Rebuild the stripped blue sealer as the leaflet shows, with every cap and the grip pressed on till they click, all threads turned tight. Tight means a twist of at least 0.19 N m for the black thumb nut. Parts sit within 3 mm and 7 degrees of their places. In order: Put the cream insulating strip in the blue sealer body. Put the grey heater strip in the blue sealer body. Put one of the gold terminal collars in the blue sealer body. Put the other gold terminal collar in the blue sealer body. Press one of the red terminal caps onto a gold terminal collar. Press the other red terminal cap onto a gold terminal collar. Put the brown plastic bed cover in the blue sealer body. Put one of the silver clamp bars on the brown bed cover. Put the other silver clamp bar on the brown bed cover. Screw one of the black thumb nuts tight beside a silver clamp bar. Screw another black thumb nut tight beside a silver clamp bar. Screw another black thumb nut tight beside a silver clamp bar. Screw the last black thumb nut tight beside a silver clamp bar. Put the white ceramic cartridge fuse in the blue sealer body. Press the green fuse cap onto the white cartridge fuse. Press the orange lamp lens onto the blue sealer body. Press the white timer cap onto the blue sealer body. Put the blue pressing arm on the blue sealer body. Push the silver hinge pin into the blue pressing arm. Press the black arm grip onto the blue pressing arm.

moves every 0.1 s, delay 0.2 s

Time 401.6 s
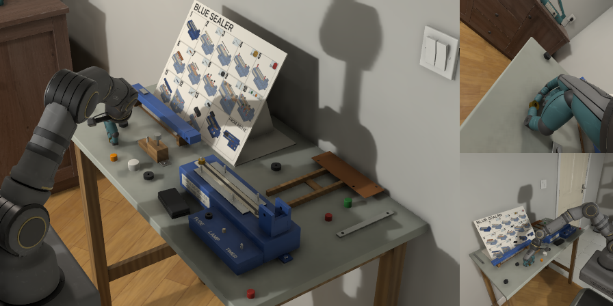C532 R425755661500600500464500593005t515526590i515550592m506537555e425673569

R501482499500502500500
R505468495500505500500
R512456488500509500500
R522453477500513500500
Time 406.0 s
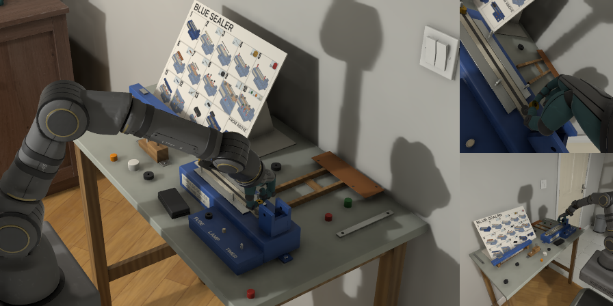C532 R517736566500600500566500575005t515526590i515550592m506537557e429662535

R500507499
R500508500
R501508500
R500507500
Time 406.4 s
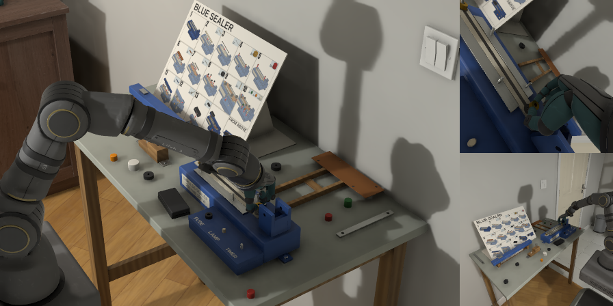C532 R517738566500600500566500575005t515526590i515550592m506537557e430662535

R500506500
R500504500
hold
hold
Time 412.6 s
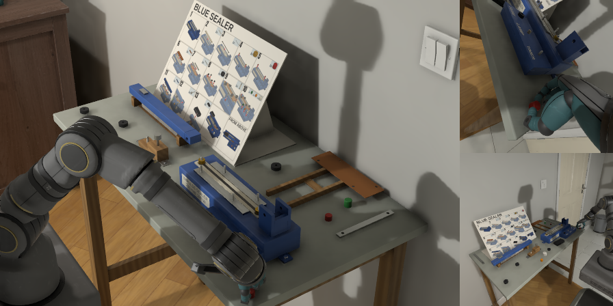C532 R512755519500600500541500591005t515526590i516549591m506537560e441671520

hold
Rm500500497
hold
hold
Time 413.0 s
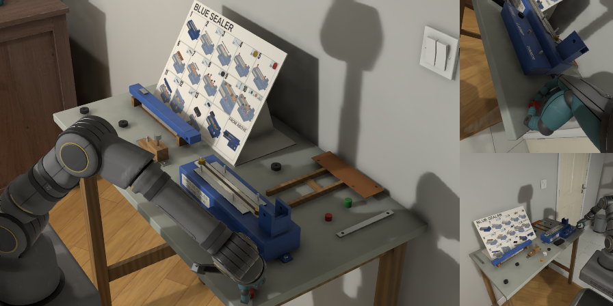C532 R512755519500600500541500591004t515526590i516549592m506537557e441671520

R500489500t500508496i501490494m500501498
R500477502t501513494i502486491
R499463508t501514493i503485490m500501498
R497455516t502515493i504484490
R495455530500501500500
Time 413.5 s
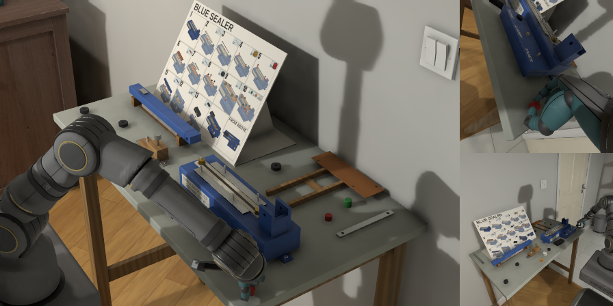C532 R512752519500600500541500591005t515526590i515549592m506538554e440670521

R492460542
R490470553
R488479559
R488487563500501501500
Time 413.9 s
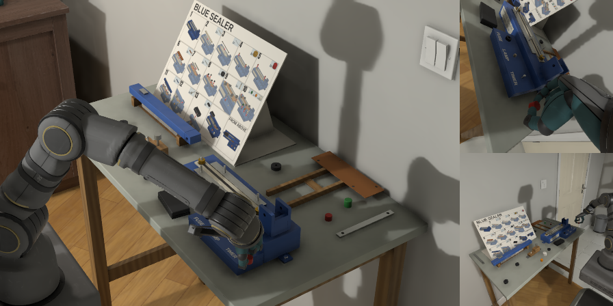C532 R510737527500600500541500591005t515526590i515549593m506538553e432664525

R488493564
R487496564
R487499564
R486499564
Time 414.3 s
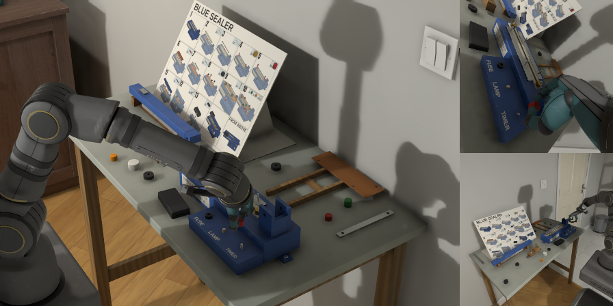C532 R506731551500600500542501591005t515526590i515549593m506538553e423659532

R486500564501501500500
R485500564
R483500563
R482500562
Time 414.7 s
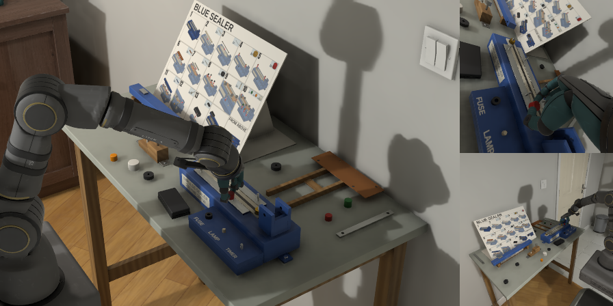C532 R501731572499600500543500590005t515526590i515549593m506538553e420658536

R480499562
R478499561500501499500
R476500559
R477502552
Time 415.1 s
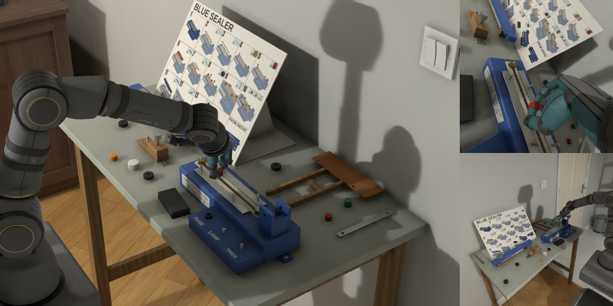C532 R495731591499600500543500590005t515526590i515549593m506538553e419658538

R481504543
R487508529
R492510516
R497508507
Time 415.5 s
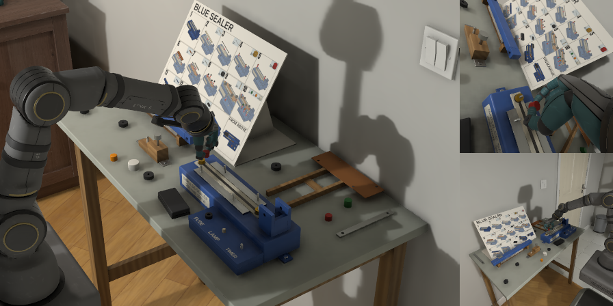C532 R487732610500600500544500590005t515526590i515549593m506538553e418658543

hold
hold
hold
hold
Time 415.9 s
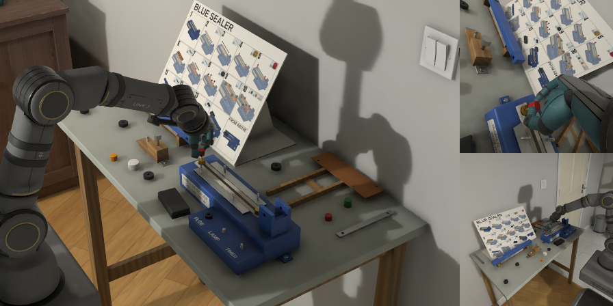C532 R485734614500600500544500590005t515526590i515549593m506538553e419659544

hold
hold
R501500499
hold
hold
Rt501515493i504484489
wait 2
R500501499
R500502499
R500504500
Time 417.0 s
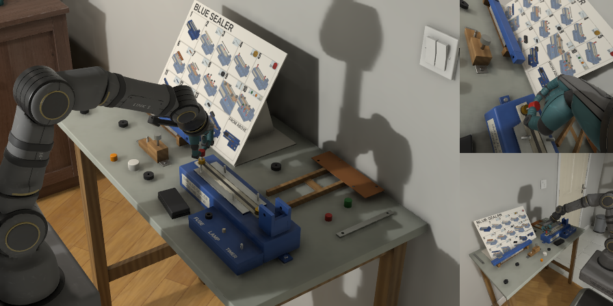C532 R485735614500600500544500590005t515526590i515549593m506538553e419659544

R500505500
R500506500
R501505500
R501504500
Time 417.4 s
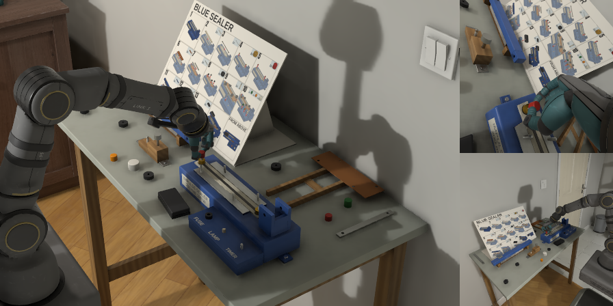C532 R485736614500600500544500590005t515526590i515549593m506538553e419659544

hold
hold
hold
Rt500508497i502491495
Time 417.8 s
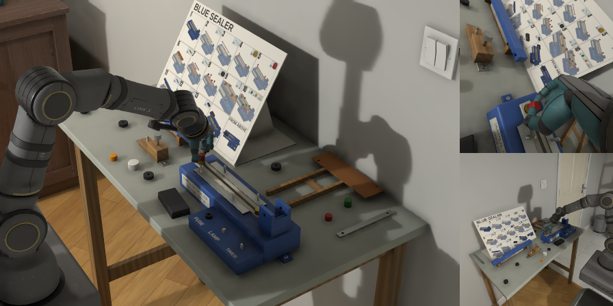C532 R485737614500600500544500590005t515526590i515548593m506538553e420659544

R501501499t500500501i500499500
Rt500499500i500501500
R500499500t500498500i499502500
R500497500t500498499i500502499
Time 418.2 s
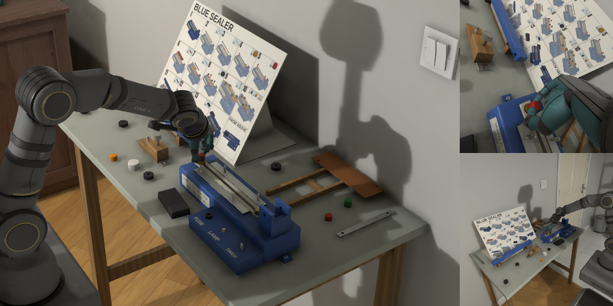C532 R485738614500600500544500590006t515525591i515549593m506538553e420659544

R500494500t500497500i500503500
R501491500t499494500i499508499m500499503
R501489500t499497500i499506499m500500505
R501491499t499500500m500500505
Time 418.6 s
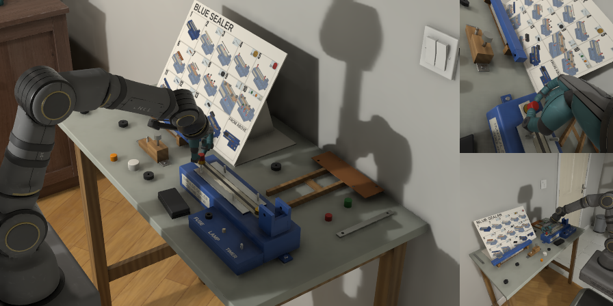C532 R485736614500600500544500590010t515522590i515552592m506538553e420659544

R500495499m500500505
Rt500502500m500499504
Rm500499503
Rm500500502
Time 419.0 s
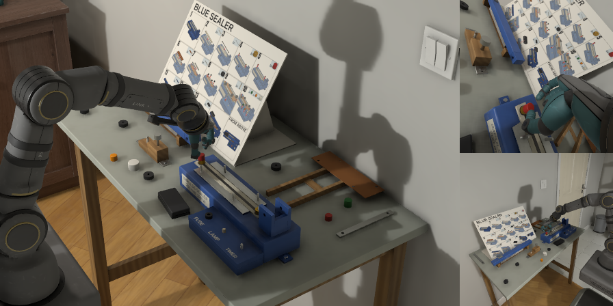C532 R485734614500600500544500590014t514521591i514557591m506537559e419659544

hold
R501500500t500505500i500495500
R501501500
hold
Ri500495500
R500502499t500501500i500495500
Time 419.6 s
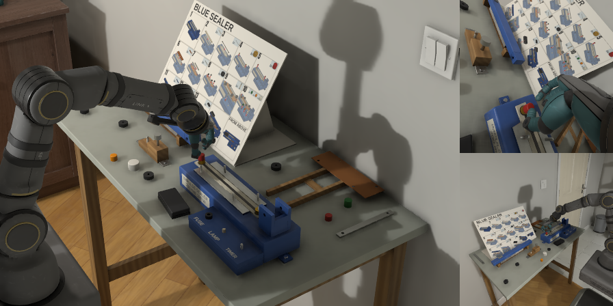C532 R485734614500600500544500590007t514525591i515553592m506537562e419659544

Rt500502500i501495500
R501502499t500502500i501495500
R501501500t500503500i501495500
R501502500t500504500i500495500
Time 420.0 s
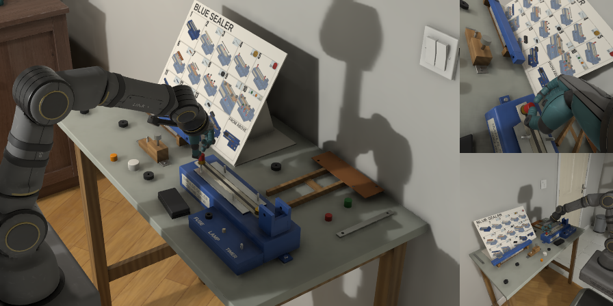C532 R485735614500600500544500590003t514527591i515548592m506537562e419659544

R500504500t500504500
R500507500t500504500
R500510499t500504500
R500513499
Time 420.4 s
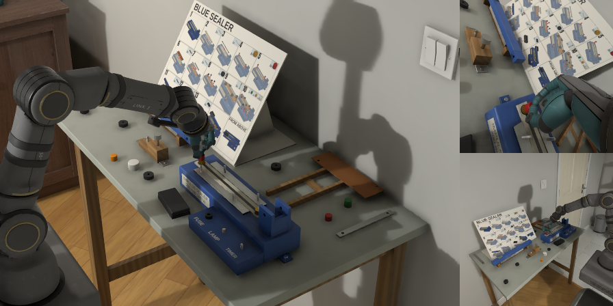C532 R485735614500600500544500590000t515531590i516542591m506537562e419659544

R500515499t500503501i500500501
R500516500
R500516500
R500513500
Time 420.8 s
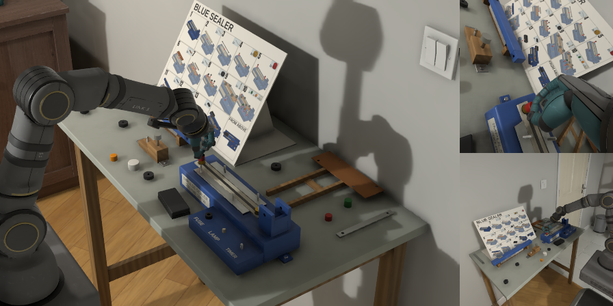C532 R485736614501600501544499590000t514534589i516543590m506537562e419659544

R500507500
R500502500
R500497500
R500496500t501499500i500501501
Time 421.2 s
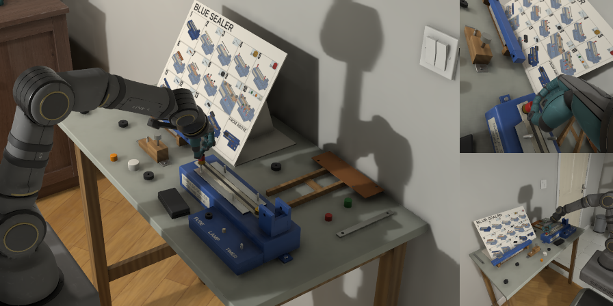C532 R485736613501600501544499590000t514534589i516543590m506537562e419659544

Rt501505497i501495497m500500499
R501497500t502512493i502489493m500500497
Rt503515491i503486490
Rm500500497
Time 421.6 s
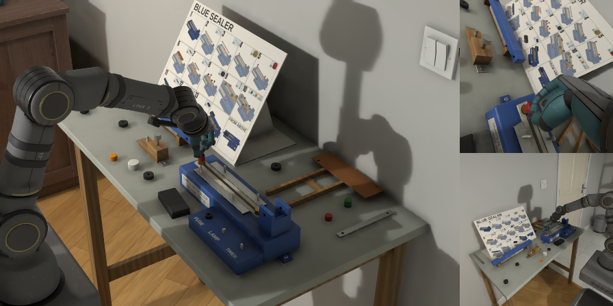C532 R485735613500600500544500590000t514534590i516543591m506537562e419659544

Rm500500497
R501498499t503514491m500500498
R503490498500502500500t502508494i502494494m499500500
R509480495500504500500t500495500i499507499m500500502
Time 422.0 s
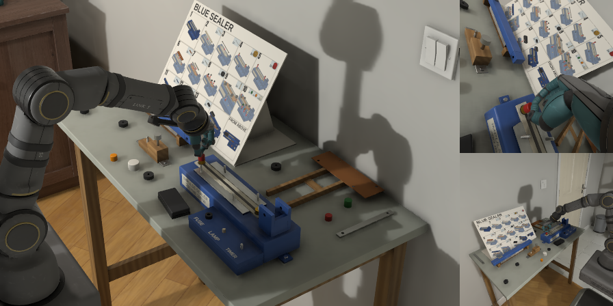C532 R485734614500600500544500590000t514535590i516542591m506537558e419659544

R523477488500508500500t500485500i498517500m500501503
R538478480500512500500t500484501i498517501m500500502
R550486474500514501500m500500502
R556491471500515500500i499505501m500499503
